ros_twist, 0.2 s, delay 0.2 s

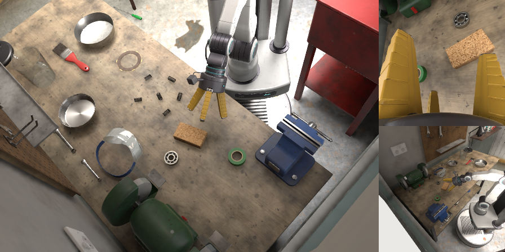R 433 -149 115, 71 -28 -64, -56 -79 -27, 101. Camera 958 -56 1129, -43 -13 -89, -1 99 -14

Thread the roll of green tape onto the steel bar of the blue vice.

twist: {linear: {x: 0.151, y: 0.111, z: -0.026}, angular: {x: 0.10, y: -0.12, z: 0.24}}
gripper: {position: 0.079}
